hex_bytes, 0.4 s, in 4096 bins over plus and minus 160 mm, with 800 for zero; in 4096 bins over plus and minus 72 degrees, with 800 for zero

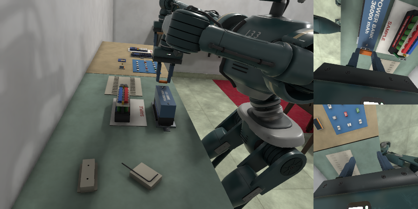R 53 236 1129, 0 100 0, 99 0 11, 64. L 59 295 801, -4 100 -1, -99 -4 -12, 35. Base. Camera 417, 5 46 89, 99 -11 0

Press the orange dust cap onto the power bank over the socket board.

8008008008008008006A080280186E8337FA801C1D800800800
